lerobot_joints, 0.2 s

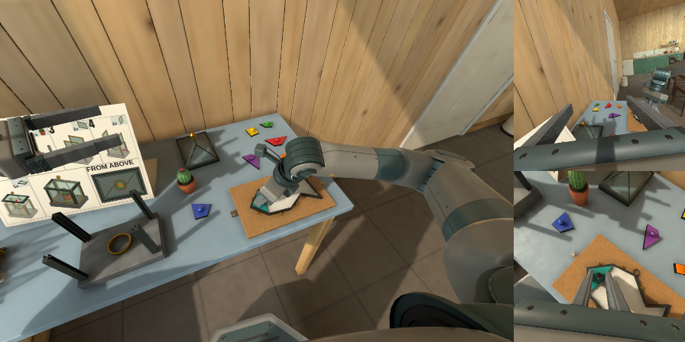R joints 55 44 -69 135 -126 87 42, 495 -123 43, 30 25 -92, 64 -77 0, 28. L joints 26 54 -9 120 -73 48 -32, 588 215 312, 46 -88 -14, -89 -46 -1, 128. Torso joints 637. Camera 131 -18 600, 64 -16 -75, -24 -97 0
{"right_j1.pos": 55.3, "right_j2.pos": 43.7, "right_j3.pos": -68.9, "right_j4.pos": 134.5, "right_j5.pos": -126.4, "right_j6.pos": 86.7, "right_j7.pos": 42.2, "right_grip.pos": 22, "left_j1.pos": 26.3, "left_j2.pos": 54.1, "left_j3.pos": -9.3, "left_j4.pos": 119.9, "left_j5.pos": -73.0, "left_j6.pos": 48.1, "left_j7.pos": -32.1, "left_grip.pos": 100, "t1.pos": 637.2}

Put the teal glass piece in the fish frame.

{"right_j1.pos": 55.6, "right_j2.pos": 43.7, "right_j3.pos": -68.7, "right_j4.pos": 134.7, "right_j5.pos": -126.0, "right_j6.pos": 87.0, "right_j7.pos": 42.3, "right_grip.pos": 22, "left_j1.pos": 26.3, "left_j2.pos": 54.1, "left_j3.pos": -9.3, "left_j4.pos": 119.9, "left_j5.pos": -73.0, "left_j6.pos": 48.1, "left_j7.pos": -32.1, "left_grip.pos": 100, "t1.pos": 637.2}
